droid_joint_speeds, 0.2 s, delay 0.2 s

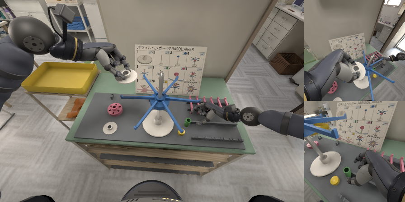R joints 80 74 -116 112 106 -7 18, 462 -222 88, -9 64 -76, 99 14 0, 36, tips 15 12 125, 15 82 126, 6 43 75, -10 40 67, -21 39 60. L joints 64 52 -41 122 87 -69 59, 461 88 369, -19 -62 -76, -95 31 0, 13, tips 16 -26 124, 15 -63 126, 6 -45 63, -10 -43 56, -22 -41 51. Torso joints 722. Base. Head 0 51. Camera 127 0 627, 63 0 -78, 0 -100 0

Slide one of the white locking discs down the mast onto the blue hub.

[0.03, -0.01, -0.03, 0.01, -0.04, 0.01, 0.05, 0.62, 0.000, 0.000, 0.000, 0.000, 0.000, 0.000, 0.000, 0.000, 0.000, 0.000, 0.000, 0.000, 0.000, 0.000, 0.000, 0.25, -0.64, -0.31, -0.24, -0.40, -0.07, 0.33, 1.00, -0.002, 0.035, 0.008, -0.007, -0.033, 0.008, 0.000, 0.000, 0.000, 0.000, 0.000, 0.000, 0.000, 0.000, 0.000, 0.000, 0.000, 0.000, 0.00, 0.00, 0.00]
